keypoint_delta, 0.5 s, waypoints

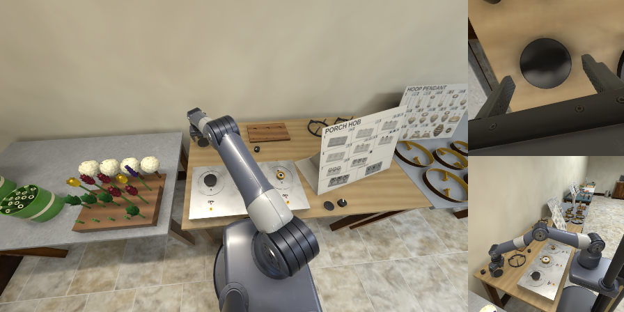R -195 732 669, -2 98 20, 100 0 9, 95. Base. Camera 778, 0 81 59, 100 0 0

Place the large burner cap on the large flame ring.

R499530505498500501498501501 B500500500
